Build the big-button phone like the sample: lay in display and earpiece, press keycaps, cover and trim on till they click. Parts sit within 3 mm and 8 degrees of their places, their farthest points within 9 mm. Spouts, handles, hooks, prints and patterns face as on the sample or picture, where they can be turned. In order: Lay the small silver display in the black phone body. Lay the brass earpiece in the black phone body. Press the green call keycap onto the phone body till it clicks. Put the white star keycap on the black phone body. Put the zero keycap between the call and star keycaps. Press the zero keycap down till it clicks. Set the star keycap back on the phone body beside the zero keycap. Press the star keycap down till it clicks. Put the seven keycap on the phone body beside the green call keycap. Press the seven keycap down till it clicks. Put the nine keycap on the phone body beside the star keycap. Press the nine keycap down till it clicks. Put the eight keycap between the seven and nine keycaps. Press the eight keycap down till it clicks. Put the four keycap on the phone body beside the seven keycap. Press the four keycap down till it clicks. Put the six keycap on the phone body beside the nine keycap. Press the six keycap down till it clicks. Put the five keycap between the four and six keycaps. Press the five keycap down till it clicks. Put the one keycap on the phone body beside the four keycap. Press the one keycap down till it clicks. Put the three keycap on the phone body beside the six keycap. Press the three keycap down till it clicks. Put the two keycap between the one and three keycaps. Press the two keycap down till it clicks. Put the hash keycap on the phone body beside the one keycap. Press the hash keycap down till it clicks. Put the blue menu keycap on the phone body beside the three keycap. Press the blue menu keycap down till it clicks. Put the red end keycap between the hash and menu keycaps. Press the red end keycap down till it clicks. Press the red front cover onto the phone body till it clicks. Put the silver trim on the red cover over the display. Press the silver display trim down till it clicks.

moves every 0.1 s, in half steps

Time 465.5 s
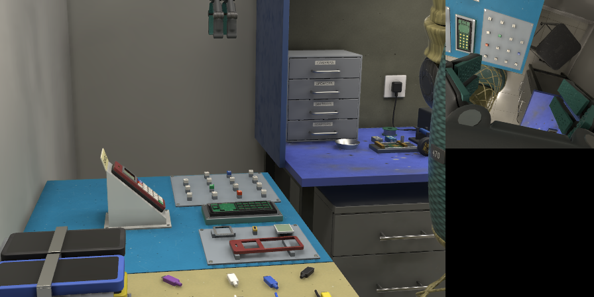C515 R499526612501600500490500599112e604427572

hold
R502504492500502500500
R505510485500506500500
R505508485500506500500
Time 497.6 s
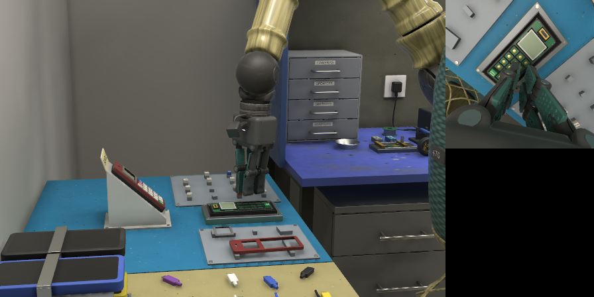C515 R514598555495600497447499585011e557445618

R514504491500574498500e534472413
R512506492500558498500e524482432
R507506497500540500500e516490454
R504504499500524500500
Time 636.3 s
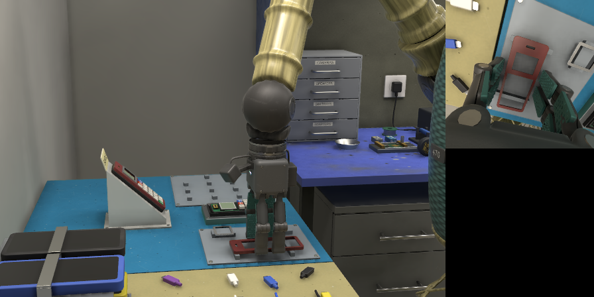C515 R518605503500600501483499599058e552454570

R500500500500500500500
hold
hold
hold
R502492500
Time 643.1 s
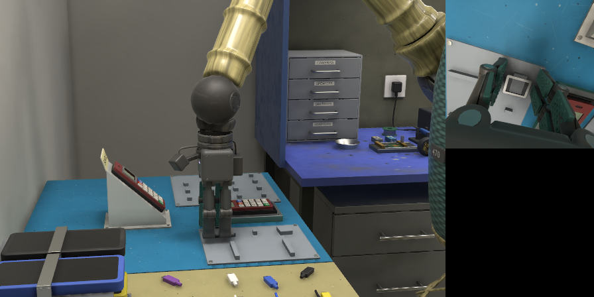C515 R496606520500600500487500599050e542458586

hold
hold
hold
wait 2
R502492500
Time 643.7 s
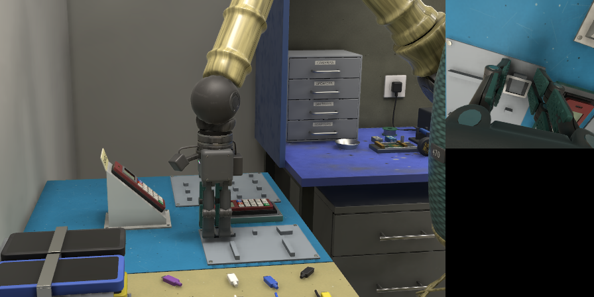C515 R496606520500600500487500599041e542458586

R502484502
R501474513
R503468527
R502472549e514480550
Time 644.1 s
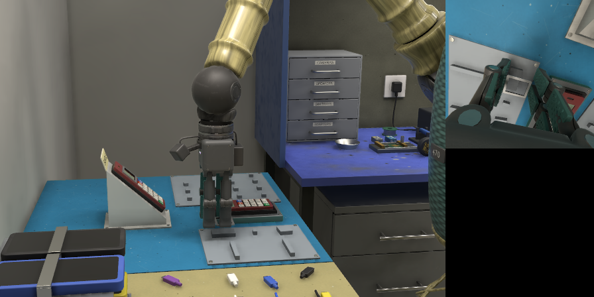C515 R496601523500600500487500599041e545455590

R504484570e512482560
R504494578e511486557
R505500577e509488553
R505504564e508492542
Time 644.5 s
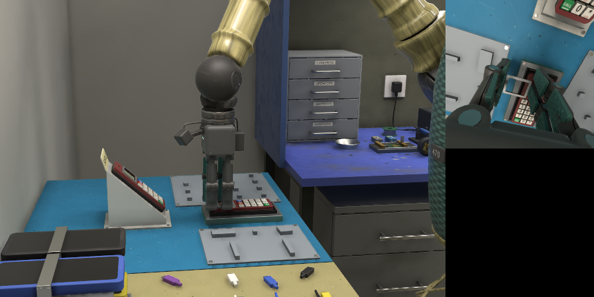C515 R497599539500600500487500599041e547451603

R504506552e506496530
R502506531e501500516
R501506516e499502506
R501506506e498502500
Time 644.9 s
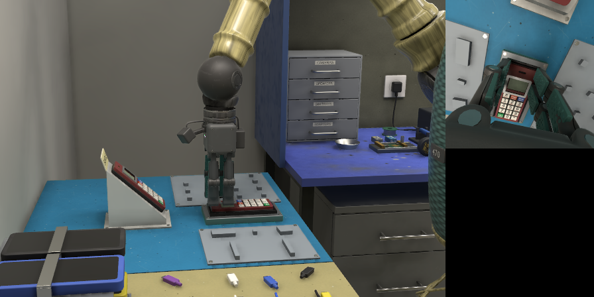C515 R498600547500600500487500599041e548451607

Re498502498
hold
hold
R500502500
R502506500
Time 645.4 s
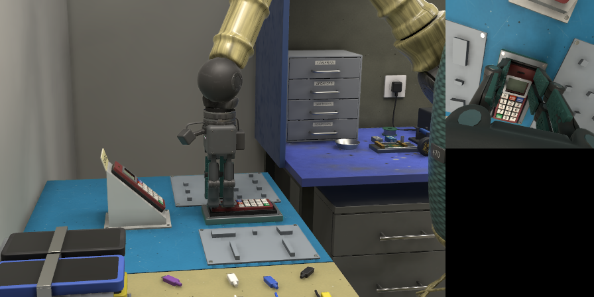C515 R498601547500600500487500599041e548451607

R502508498
hold
R500502500
hold
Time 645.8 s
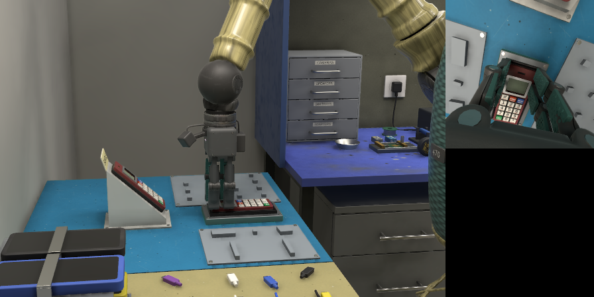C515 R498602547500600500487500599041e547451607

hold
R500500500502500500510
R500500500502500500505
R500500498500500500500
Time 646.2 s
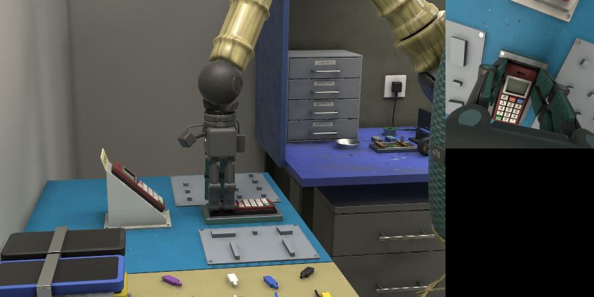C515 R498602547500600501487499599047e548451606

hold
R500500500
hold
R502496500
R506492501
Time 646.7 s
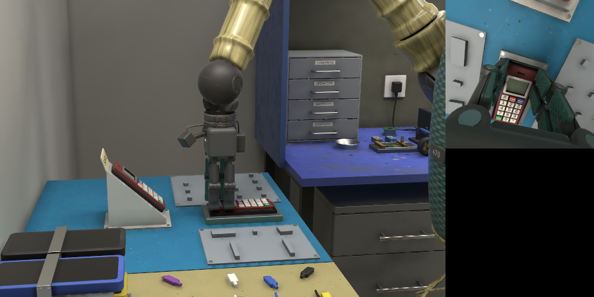C515 R498601547500600501487499599046e548451606

R508492502500500500485
hold
R500498498
hold
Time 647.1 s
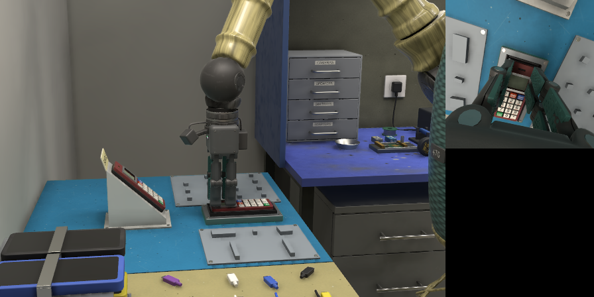C515 R499600547500600500487499599031e549450607

R502500500
R508504502
R508506502
R504508499
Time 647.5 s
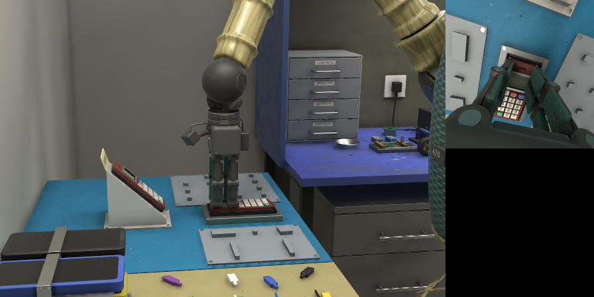C515 R500601548500600500487500599031e549450606

R502516500
R500530500
R500536500
hold
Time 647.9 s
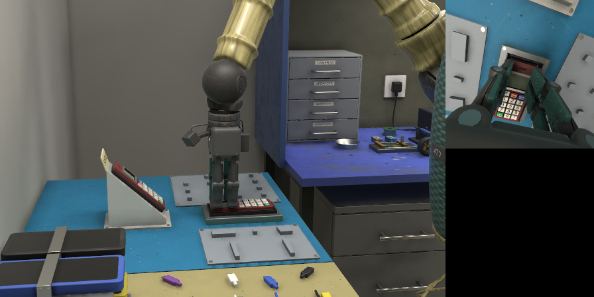C515 R500601547500600501487499599032e548451605

R502534502
hold
hold
R502516500e496504499
R502500500
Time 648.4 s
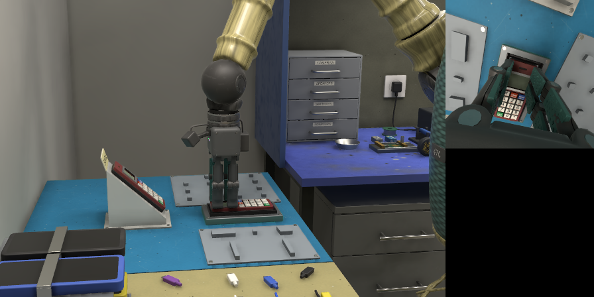C515 R500601547500600501487499599031e548451606

R502486500
R502472500500500502540
R504450501500500502540
R508434502500500500540
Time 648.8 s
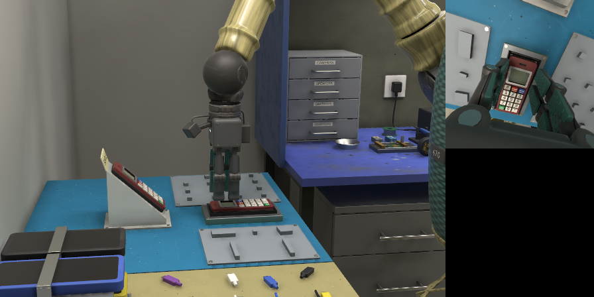C515 R500595548500600501487499599057e552448609

R512422502500500500523e543470540
R516420501e544470542
R516436501
R514456501
